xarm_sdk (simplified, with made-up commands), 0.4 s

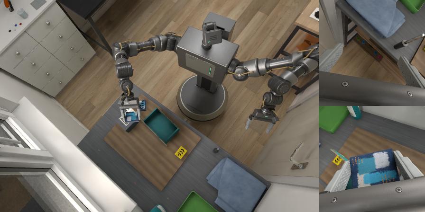R 678 -166 351, 63 40 -66, 53 -85 0, 83. L 359 490 242, 67 12 -73, 35 -92 16, 110. Base. Camera 767 272 1478, -19 -28 -94, -51 85 -14
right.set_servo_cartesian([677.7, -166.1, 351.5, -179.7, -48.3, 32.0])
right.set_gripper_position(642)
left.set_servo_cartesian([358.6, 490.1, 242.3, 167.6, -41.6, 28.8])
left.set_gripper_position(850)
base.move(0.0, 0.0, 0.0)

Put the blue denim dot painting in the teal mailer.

right.set_servo_cartesian([678.5, -163.5, 351.2, -179.8, -48.2, 32.1])
right.set_gripper_position(597)
left.set_servo_cartesian([358.9, 491.9, 241.1, 167.5, -41.5, 28.9])
base.move(-49.9, 1.9, -4.4)
